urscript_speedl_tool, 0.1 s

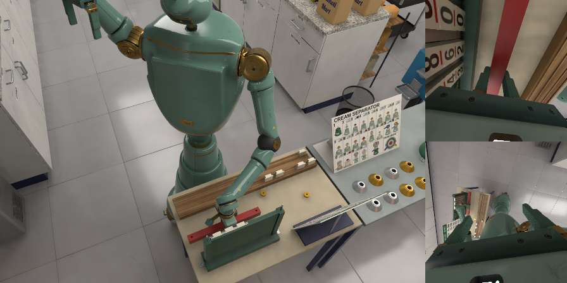R -362 504 794, -5 99 -14, -75 5 66, 110. L 50 1291 539, -1 100 0, -39 0 92, 27. Base. Camera 1364, 0 79 61, 100 0 0

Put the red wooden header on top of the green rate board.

speedl(in_tool([0.000, 0.000, 0.000, 0.00, 0.00, 0.00]), a=5) # right
rq_move(0) # right
speedl(in_tool([-0.034, 0.016, -0.269, 0.00, 0.00, 0.00]), a=5) # left
rq_move(231) # left
set_base([0.000, 0.000, 0.00])
